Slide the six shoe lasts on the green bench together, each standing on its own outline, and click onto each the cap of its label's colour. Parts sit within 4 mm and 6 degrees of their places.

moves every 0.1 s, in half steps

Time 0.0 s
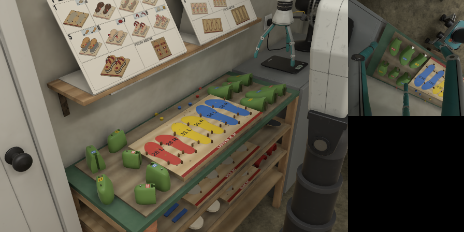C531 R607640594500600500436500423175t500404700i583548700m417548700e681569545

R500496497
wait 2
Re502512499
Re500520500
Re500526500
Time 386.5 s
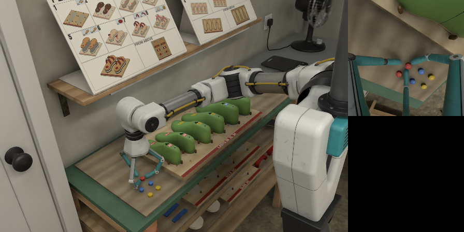C531 R461698465500600500574500432026t500481667i517510668m483510668e545625504

Rt500504501i495497500m504497500
Rm504497500
Rt500504501i496497500m505497500
Rt500504501i499500500m501500500
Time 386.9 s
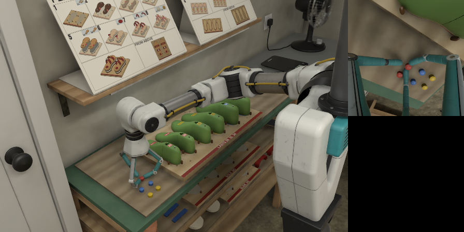C531 R461698465499600500574500433018t500483667i513507668m487507668e545625504

Rt500505500
Rt500505500
Rt500505500
Rt500504501
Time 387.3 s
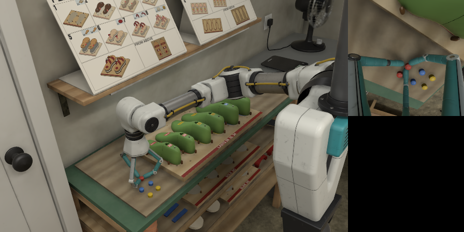C531 R461698465500600500574500433014t500488667i513507668m487507668e545625504

Rt500504501
Rt500504501
Rt500505500
Rt500505500
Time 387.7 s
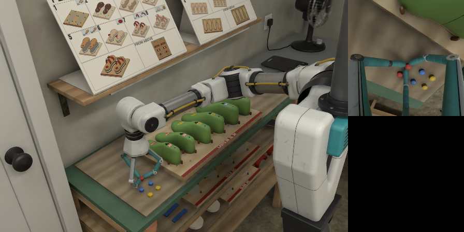C531 R461698465500600500574500433011t500493667i513507668m487507668e545625504

hold
Rt500499500i498499499m502499499
Rt500501499i495498498m505498498
Rt500504497i492496496m508496496
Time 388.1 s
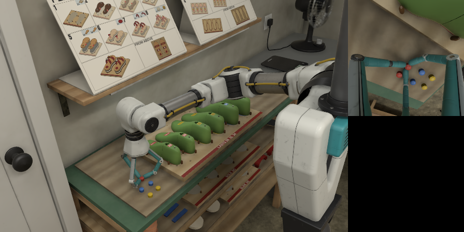C531 R461699465500600500574500433010t500494666i513506667m487506667e545625503

Rt500506497
hold
Rt500504498i491497496m509497496
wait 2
R503502497t500503499i492498497m508498497
R503500497t500502499i493498497m507498497
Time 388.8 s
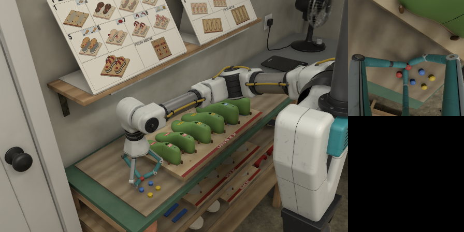C531 R461699465500600500574500433009t500495665i513506667m487506667e545625503

R503492497m507499497
R502484496t500502499i493499497
R502474496t500502500
R500468497t500501500
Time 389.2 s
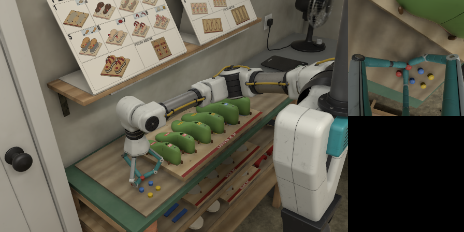C531 R462697465500600500574500433009t500495666i513506667m487506667e545624504

R500470497i494499497m506499497
R500476497
hold
R500492497
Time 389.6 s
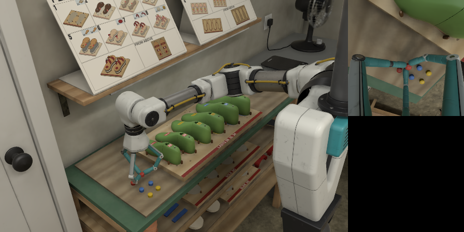C531 R462693465500600500574500433010t500495666i513507667m487507667e545622504

hold
hold
hold
R504494499
R508488501e505488509
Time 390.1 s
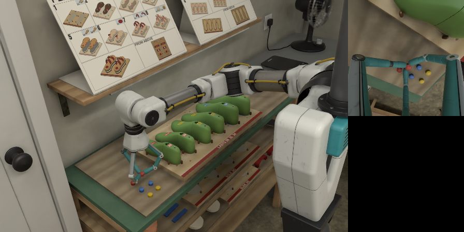C531 R462693465500600500574500433010t500495666i513507667m487507667e545622504

R517478504
R525470508
R536458514
R548446519
